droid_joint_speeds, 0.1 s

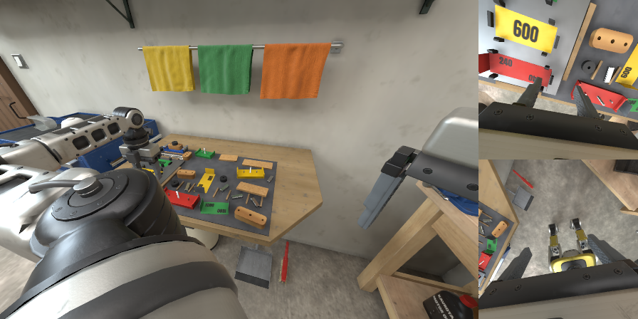R joints 120 10 -79 104 -57 97 -81, 278 29 282, 0 0 -100, 0 -100 0, 110. L joints 97 134 -92 97 86 -94 9, 77 637 76, -1 0 -100, 71 -70 0, 62. Torso joints 419. Base. Head 56 32. Camera 90 74 433, 47 70 -54, 83 -56 0

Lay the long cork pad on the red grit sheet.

[0.02, -0.01, 0.01, -0.02, 0.01, 0.01, 0.00, 0.00, 0.17, -0.43, -0.02, 0.08, -0.02, -0.16, 1.22, 0.44, -0.008, 0.000, 0.000, 0.00, 0.00, 0.00]
